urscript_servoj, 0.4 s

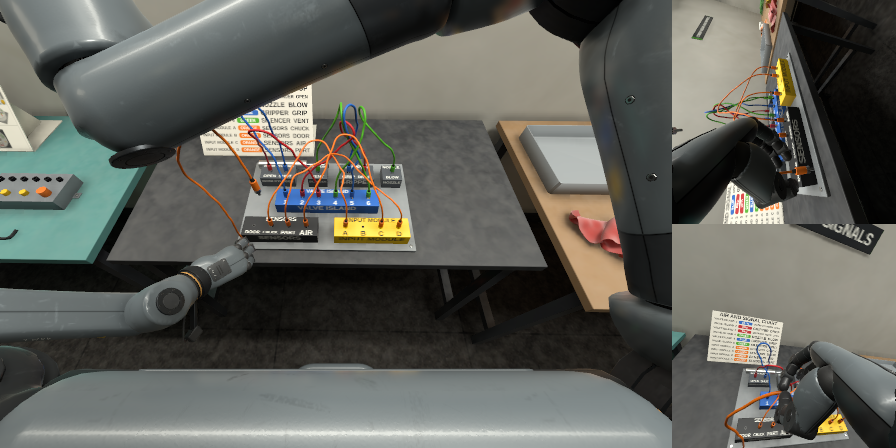R joints 120 23 -85 106 76 -86 143, 470 207 458, 16 31 -94, 90 -43 1, 0, tips 17 37 108, 24 51 109, 6 45 63, -14 42 56. L joints 47 92 -112 125 -62 -38 83, 400 247 124, 62 28 -73, -45 89 -5, 25, tips 17 -26 123, 25 -67 125, 6 -67 125, -14 -68 121. Torso joints 774. Base. Head 0 57. Camera 120 0 715, 54 0 -84, 0 -100 0
servoj([2.0875, 0.3999, -1.4766, 1.8541, 1.3313, -1.4966, 2.4894]) # right
rq_move(255) # right
set_thumb([0.017, 0.037, 0.108]) # right
set_index([0.024, 0.051, 0.109]) # right
set_middle([0.006, 0.045, 0.063]) # right
set_ring([-0.014, 0.042, 0.056]) # right
servoj([0.8287, 1.6019, -1.9612, 2.1863, -1.0877, -0.6667, 1.4405]) # left
rq_move(189) # left
set_thumb([0.017, -0.026, 0.123]) # left
set_index([0.025, -0.067, 0.125]) # left
set_middle([0.006, -0.067, 0.125]) # left
set_ring([-0.014, -0.068, 0.121]) # left
set_torso([0.774])
set_base([0.000, 0.000, 0.0000])
set_head([-0.0006, 0.9994])

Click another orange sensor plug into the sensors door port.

servoj([2.0672, 0.3950, -1.5259, 1.7878, 1.3016, -1.4355, 2.4400]) # right
set_thumb([0.018, 0.043, 0.105]) # right
set_index([0.023, 0.045, 0.105]) # right
set_ring([-0.013, 0.042, 0.056]) # right
servoj([0.8299, 1.6018, -1.9612, 2.1879, -1.0839, -0.6666, 1.4368]) # left
set_index([0.026, -0.067, 0.125]) # left
set_middle([0.006, -0.068, 0.124]) # left
set_ring([-0.015, -0.067, 0.121]) # left
set_base([0.000, 0.000, -0.0003])
